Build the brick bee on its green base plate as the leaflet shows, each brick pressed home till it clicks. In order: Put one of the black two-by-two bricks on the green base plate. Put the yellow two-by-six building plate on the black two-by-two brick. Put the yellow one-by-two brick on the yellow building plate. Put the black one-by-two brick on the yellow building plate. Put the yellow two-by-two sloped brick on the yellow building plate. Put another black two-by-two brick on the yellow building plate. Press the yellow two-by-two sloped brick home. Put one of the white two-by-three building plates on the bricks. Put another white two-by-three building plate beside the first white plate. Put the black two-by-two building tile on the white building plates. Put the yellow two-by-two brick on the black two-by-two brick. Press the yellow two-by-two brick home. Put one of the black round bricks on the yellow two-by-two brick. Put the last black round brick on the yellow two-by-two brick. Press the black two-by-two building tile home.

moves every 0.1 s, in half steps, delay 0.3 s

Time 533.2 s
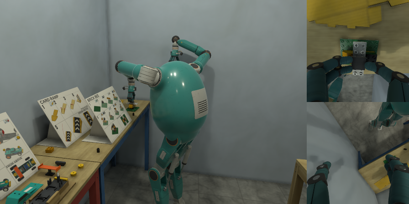C515 R549550752500600499436499423126t500425646i512574647m488574647e616524739 L456627722502600499526500597025t500523630i512481631m488481631e443543652

L500504500500500503500
L502508501
L502508501500500503500
L500506500
L501506498
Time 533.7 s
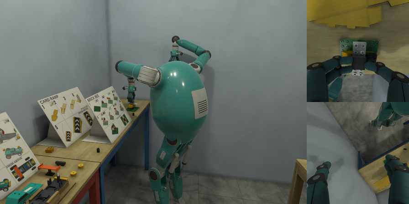C515 R549550752500600499436499423126t500425646i512574647m488574647e616524739 L456628722501600499526500597025t500523630i512481631m488481631e444543653

hold
L503504500
L503506500
L502508501
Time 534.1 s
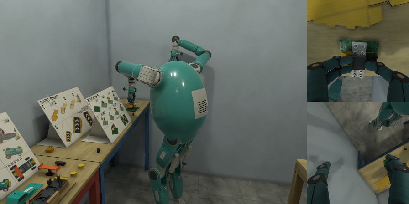C515 R549550752500600499436499423126t500425646i512574647m488574647e616524739 L457629722500600499526501597025t500523630i512481631m488481631e444544653

L500510500
L500514500
L500516500497500500500
hold
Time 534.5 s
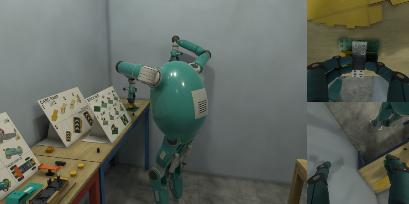C515 R549550752500600499436499423126t500425646i512574647m488574647e616524739 L457630722500600499526500597025t500523630i512481631m488481631e444544653

L500510500
hold
hold
L500514500
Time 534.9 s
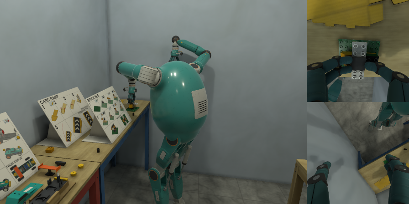C515 R549550752500600499436499423126t500425646i512574647m488574647e616524739 L457631722500600499525501597025t500523629i512481630m488481630e445545654

L500516500
L501520498
L501522498
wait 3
L500510500t500497500i500503500m500503500
L501502498t500501500i500501500m500501500
L501500498t500502500i500499500m500499500
Lt500503500i500497500m500497500
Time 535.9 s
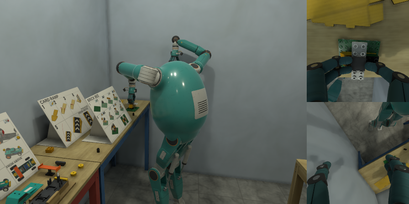C515 R549550752500600499436499423126t500425646i512574647m488574647e616524739 L457631722500600499525501597026t500523628i512480629m488480629e445546654

Lt500504500i500495500m500495500
Li500494500m500494500
Li500495501m500495501
Lt500501501
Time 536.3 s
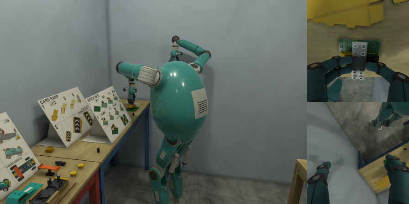C515 R549550752500600499436499423126t500425646i512574647m488574647e616525739 L457631722500600498526502597028t500525629i512480629m488480630e445545654

hold
hold
L500498500
L500492500
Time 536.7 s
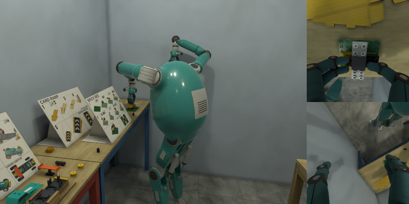C515 R549550752500600499436499423126t500425646i512574647m488574647e616525739 L457631722500600498526502597037t500528629i512474630m488474630e445545654

L500478500
L500468500
L500466500
L499470502e501476498
L500482500
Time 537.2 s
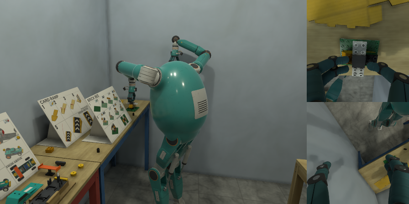C515 R549550752500600499436499423126t500425646i512574647m488574647e616525739 L457628722500600498526502597037t500528630i512474630m488474631e444544653

hold
hold
hold
Lt500502502i500498502m500498502
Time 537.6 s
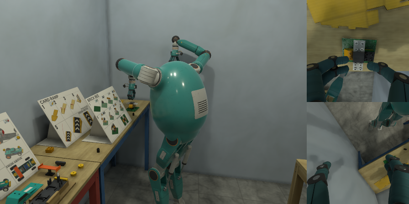C515 R549550752500600499436499423126t500425646i512574647m488574647e616525739 L457622722500600498526502597037t500528630i512474630m488474631e444539653

Lt500510509i500488510m500488510
Lt500526516i500471516m500471516
Lt500539514i500464514m500464514
Lt500537507i500469507m500469507
hold
Li500489499m500489499
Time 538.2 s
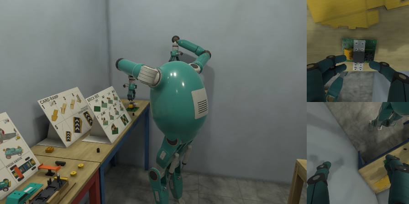C515 R549550752500600499436499423126t500425646i512574647m488574647e616525739 L457622722500600498526502597059t500538638i512462640m488462640e444539653

hold
hold
L486494488500496500500t500491500i500510500m500510500
L471486475500492500500t500488500i500513500m500513500
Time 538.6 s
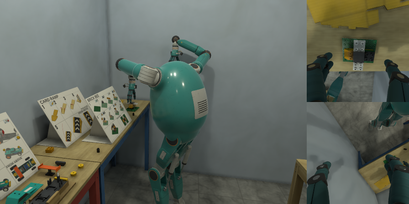C515 R549550752500600499436499423126t500425646i512574647m488574647e616525739 L457622722500600498526502597126t500574646i512430647m488430647e444539653

L453476460501486498500t500488500i500512500m500512500
L442470447501484498500t500491500i500511500m500511500
L435468442500482500500t500493500i500512500m500511500
L435468442500482500500t500494500i500512500m500512500
